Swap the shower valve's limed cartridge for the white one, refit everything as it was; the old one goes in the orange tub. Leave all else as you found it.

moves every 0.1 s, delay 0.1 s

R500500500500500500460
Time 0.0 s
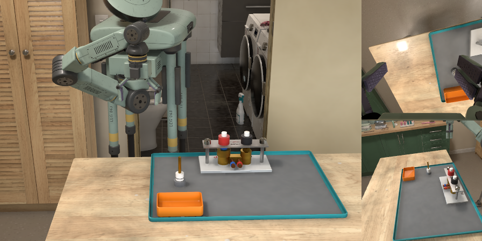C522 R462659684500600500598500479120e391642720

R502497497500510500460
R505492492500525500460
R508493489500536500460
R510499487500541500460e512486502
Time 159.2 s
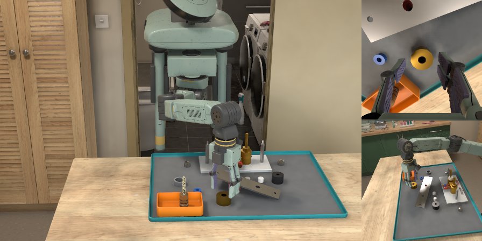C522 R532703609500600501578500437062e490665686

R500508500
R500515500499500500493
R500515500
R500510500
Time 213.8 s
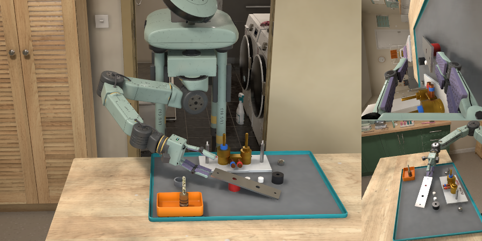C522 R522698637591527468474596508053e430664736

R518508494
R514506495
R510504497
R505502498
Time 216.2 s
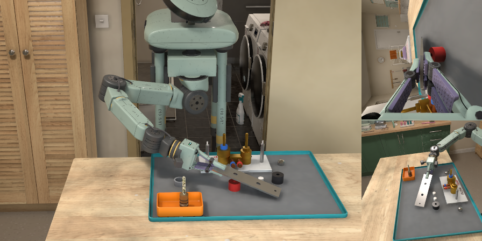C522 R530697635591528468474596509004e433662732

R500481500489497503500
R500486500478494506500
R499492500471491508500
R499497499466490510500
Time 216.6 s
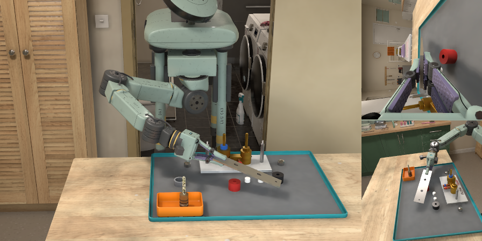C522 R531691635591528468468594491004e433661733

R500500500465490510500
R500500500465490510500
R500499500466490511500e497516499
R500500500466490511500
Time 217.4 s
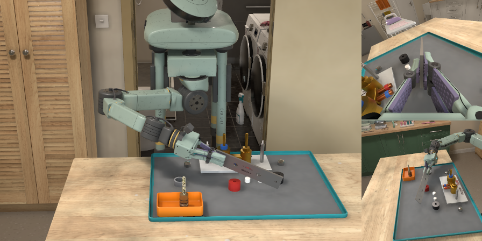C522 R530690634591527468462522410004e429679732

R500499500465490511500
R500500501466490511500
R500500500465490511500e501519498
R500499500466490511500
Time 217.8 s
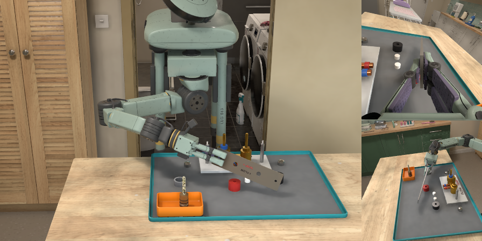C522 R530690635591527468478466408004e429689731

R500499500465489511500
R500499500465489511500
R500500500465490511500
R500500500465490511500
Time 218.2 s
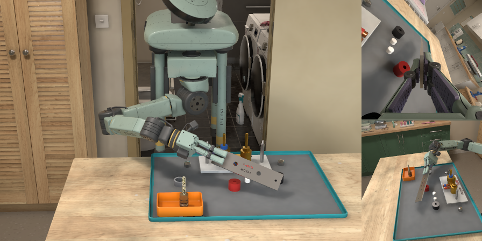C522 R530690634591527469502422437004e431698729

R501500500466490511500
R501500500468490510500e506514496
R500499501480494506500
R500499500493498501500
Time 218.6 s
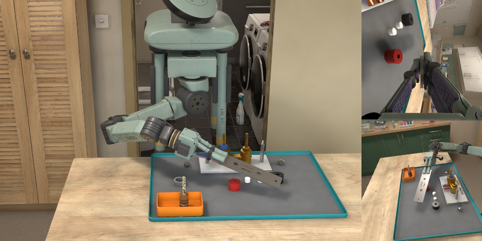C522 R531690634591527469524404485004e433706727

R500500500
hold
hold
Re495488504
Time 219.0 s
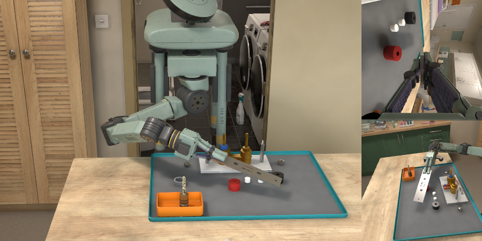C522 R530690635591527469525404491004e433707727

Re492477506
Re493472505
Re494472505
Re495475505
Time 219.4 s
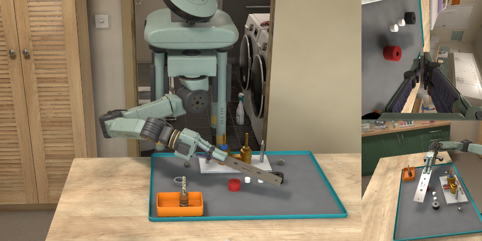C522 R531690635591527469525404491004e431698729

hold
hold
hold
hold
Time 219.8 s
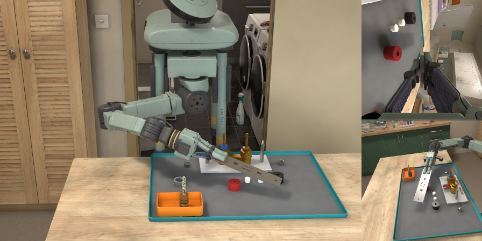C522 R530690635591527469525404491004e430691730

R500507500
R500514501499500500500
R500517501
R499517501
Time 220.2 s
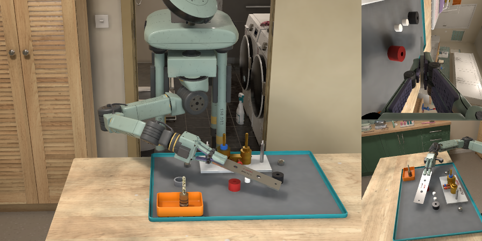C522 R530694635591527468526404492004e429693730

R499515501
R500512500
R500510500
R500507500500500500540e500501501
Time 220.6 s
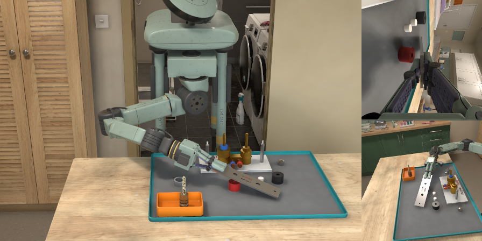C522 R530701635591527468526404492004e430699731

R500504500500500500540
R500502500500500500540
R500501500500500500540
R500500500500500500540
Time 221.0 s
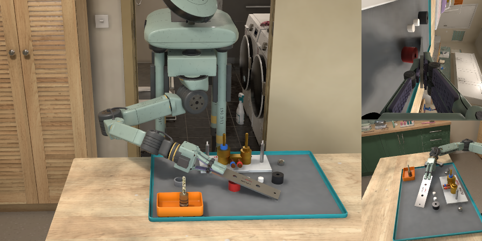C522 R530702635591527468526404492005e430699732

R500499500500500500540
R500500500500500500539
hold
hold
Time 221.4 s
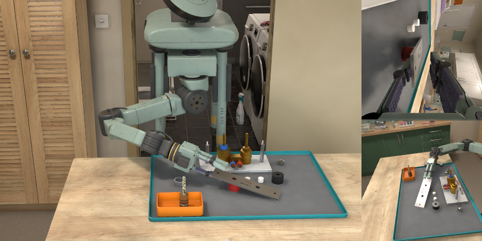C522 R530702635591527468526404492036e430699732

hold
hold
hold
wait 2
R486496505
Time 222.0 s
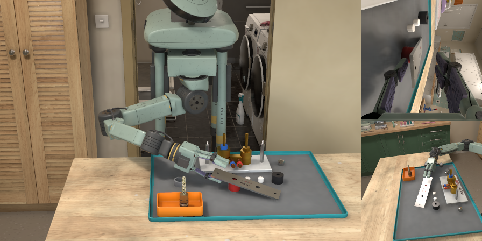C522 R530702635591527468526404492054e430699732

R473491510501501501521
R471486509505506504500
R478482505510512507500
R490480500515518510500
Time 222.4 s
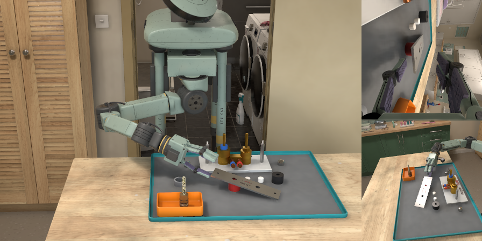C522 R520698638588532464529405485061e426695738

R501480497518521512500e508417507
R507480495518522513500e518423500
R509482494518523512500e527429494
R513490493519523512500e534436486
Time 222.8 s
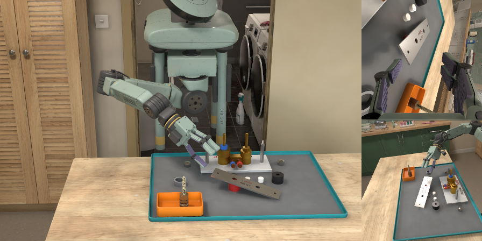C522 R520689637566557451534420452075e429662742

R519497493519523512500e540448476
R522501492519523513500e543462467
R522501492519524513500e542480458
R522500492518524513500e542493451
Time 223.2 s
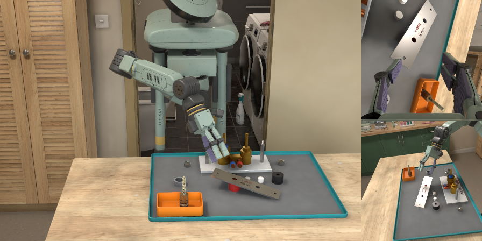C522 R530687633532584456522448418075e450638727

R522501493518523512500e546500450
R523503493518523512500e553506449
R525506493519523513500e559515447
R528513492519522513500e563526448
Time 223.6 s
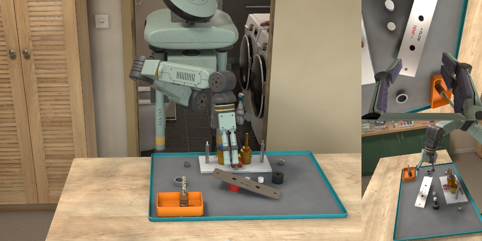C522 R539688630505596472501472404075e465639710

R531521493518522512500e569529455
R531525494517521512500e573526466
R526521495514517510500
R516513497509510506500
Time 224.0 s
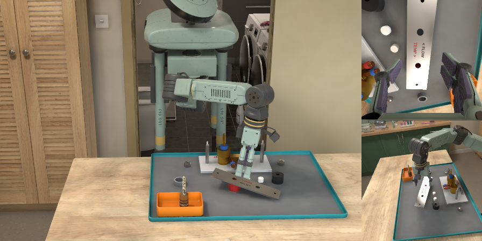C522 R553697626482598504469498405075e502652688

hold
hold
R500500500499500500500
hold
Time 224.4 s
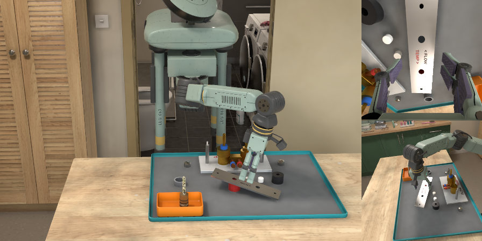C522 R554698626480598507467500406075e506653688

hold
R497510501500500500495
R496520502
R496521502
